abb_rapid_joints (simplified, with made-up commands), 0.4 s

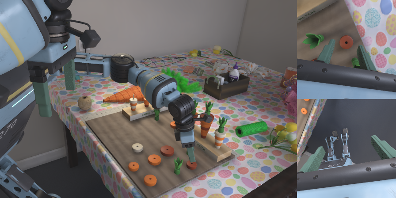R joints 158 43 -81 103 -51 115 -108, 378 -210 454, 0 0 -100, 0 -100 0, 110. L joints 118 14 -102 56 83 -67 46, 709 132 76, 29 1 -96, 3 -100 0, 53. Torso joints 375. Base. Camera 610 -663 704, -9 88 -46, 99 12 5
T_ROB_R: MoveAbsJ [158.5,43.3,-81.3,103.4,-50.5,115.1,-108.5], v10, fine, tool0;
T_ROB_R: g_MoveTo 110.0;
T_ROB_L: MoveAbsJ [117.7,14.3,-101.7,55.6,83.1,-66.9,46.2], v10, fine, tool0;
T_ROB_L: g_MoveTo 52.9;
Set_torso [375.3];
Set_base [0.0,0.0,0.0];

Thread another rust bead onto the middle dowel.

T_ROB_L: MoveAbsJ [116.6,14.1,-101.8,55.1,82.0,-65.4,46.5], v30, fine, tool0;
